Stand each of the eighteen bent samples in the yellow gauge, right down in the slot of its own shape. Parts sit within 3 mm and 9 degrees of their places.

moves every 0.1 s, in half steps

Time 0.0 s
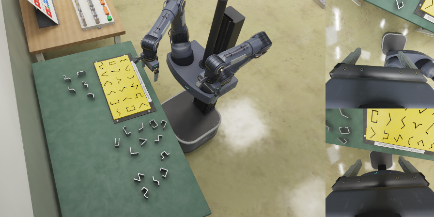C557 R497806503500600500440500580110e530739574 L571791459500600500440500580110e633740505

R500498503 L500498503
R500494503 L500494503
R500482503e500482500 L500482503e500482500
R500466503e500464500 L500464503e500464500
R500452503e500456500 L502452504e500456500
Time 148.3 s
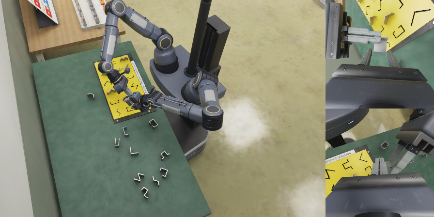C557 R476826475563570467491464407002e450743560 L469828466438571533562570466045e569762407

L515482495
L524474492
L530468487
L532466486
L532464486
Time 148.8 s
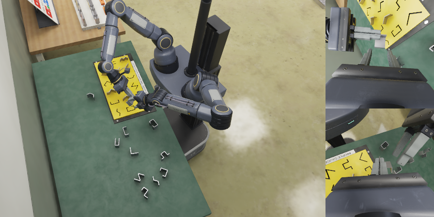C557 R476826475563570467491464407002e450743560 L476821463438571533563570466045e579760408

L529466486
L525472490
L515484495
L506494500
L501498501
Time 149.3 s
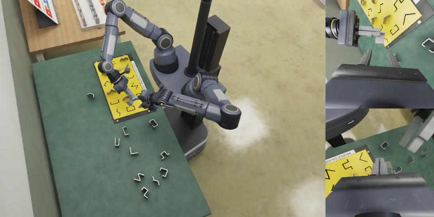C557 R476826475563570467491464407002e450743560 L481815460438571533562570466045e588761409

hold
hold
R500502506500500503500 L504498498501498499500
R498506514503502505500 L508498494504494496500
R492510527509506511500 L516500482508488491500
R485516540515508516500 L525500472512482487500
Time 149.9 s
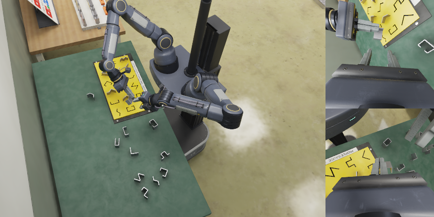C557 R475828478559574468490467406002e452741561 L482815458439572533566569471045e590761409

R483522555521510522500 L535500461516474482500
R479526565524512527500 L539500457519470479500
R477528568526514528500 L542500457520470478500
R477530568523514529500 L542500457519470479500e538496515
R475530569523514529500 L543502458519468479500e536494519
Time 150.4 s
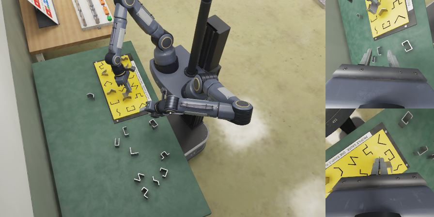C557 R469836497534592481484486402002e462731564 L494816444446579530583555506045e601759413

R475528569521516530500 L545502459517468481500
R477528568521516530500 L547500459516466479500
R479524562518514527500 L546500461516466479500
R480524555515512525500 L546502464516466479500
R483526546513510522500 L549500463516466479500
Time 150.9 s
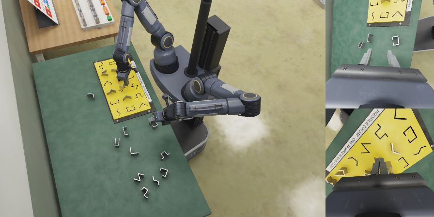C557 R463844513508600496472498404002e471725564 L507816433453584526584534542045e610754421

R489532536509508516500 L550500465515466481500
R494536524506506511500e497502465 L549500466513466482500
R495538517e492508461 L552500469513464482500
R498532509502502504500e488510468 L554500470512464481500
R500522506e490510478 L555500472512464481500
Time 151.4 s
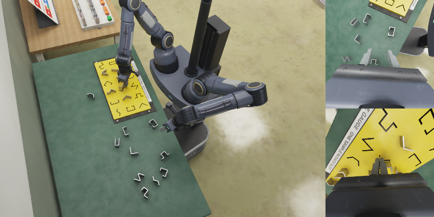C557 R461853518500600500468500405002e470726555 L519816424459589522571516569045e617746431

R500510503 L554500473512464481500
L555500474510462482500
L557500479509464484500
L558500480509464484500
L558500480509462484500
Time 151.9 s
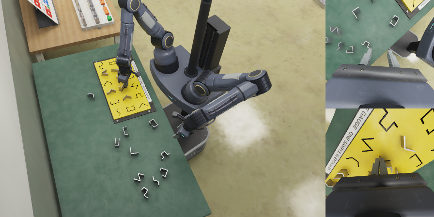C557 R461854518500600500468500405002e469727554 L536817416468593518540497592045e619739442

L559500483509462484500
L561500483509460484500
L560500487506462484500
L562500488506462484500e500482535
L562500491505460486500e517500526
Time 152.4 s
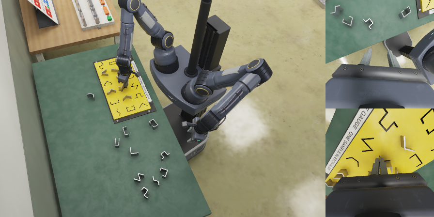C557 R461854518500600500468500405002e469727554 L552817411476596514502487599045e620733452

L562500491505460486500e529512521
L562500494505460486500e540526515
L563500495505460486500e560550505
L563500495504460487500e575572500
L562500497501460487500e571580499
